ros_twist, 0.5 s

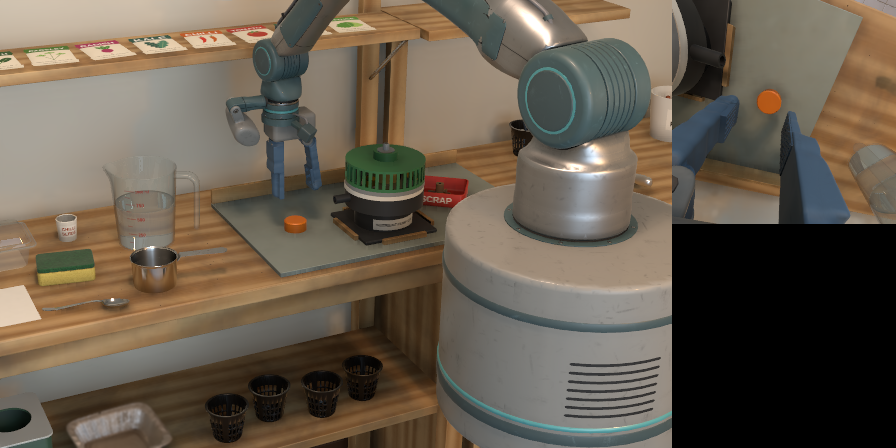R 634 322 91, 1 0 -100, -30 95 0, 55. Base. Camera -1252 515 867, 90 -14 -41, -15 -99 2

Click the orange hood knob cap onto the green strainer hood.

twist: {linear: {x: 0.000, y: 0.000, z: -0.069}, angular: {x: 0.01, y: 0.01, z: -0.02}}
gripper: {position: 0.055}
cmd_vel: {linear: {x: 0.000, y: 0.000}, angular: {z: 0.000}}
